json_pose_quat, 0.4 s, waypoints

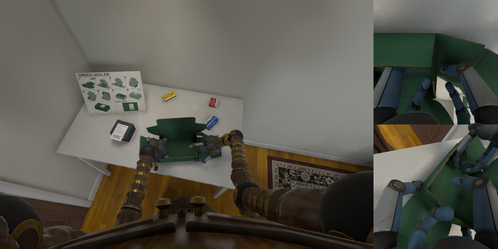R 503 -86 38, -1 76 -65, 100 2 0, 153, tips 0 -56 183, 67 0 179, 2 117 173, 26 0 114. L 544 145 40, 45 -8 -89, -62 70 -37, 35, tips 0 25 179, 46 1 178, 0 -29 179, -52 0 179. Base. Camera 100 -4 1140, 48 -3 -88, -6 -100 0
{"right": {"position": [0.503, -0.086, 0.038], "rotation": [0.300, -0.634, -0.649, -0.295], "gripper": 0.153, "thumb": [0.000, -0.056, 0.183], "index": [0.067, 0.000, 0.179], "middle": [0.002, 0.117, 0.173], "ring": [0.026, 0.000, 0.114]}, "left": {"position": [0.544, 0.145, 0.040], "rotation": [0.197, -0.370, 0.899, -0.124], "gripper": 0.035, "thumb": [0.000, 0.025, 0.179], "index": [0.046, 0.001, 0.178], "middle": [0.000, -0.029, 0.179], "ring": [-0.052, 0.000, 0.179]}, "base": [0.000, 0.000, 0.000]}

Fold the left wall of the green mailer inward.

{"right": {"position": [0.504, -0.086, 0.038], "rotation": [0.294, -0.640, -0.647, -0.293], "gripper": 0.138, "thumb": [0.000, -0.028, 0.174], "middle": [0.000, 0.086, 0.183]}, "left": {"position": [0.537, 0.146, 0.087], "rotation": [0.199, -0.369, 0.899, -0.128], "gripper": 0.036, "index": [0.042, -0.001, 0.181], "middle": [0.001, -0.030, 0.179], "ring": [-0.062, 0.000, 0.179]}}
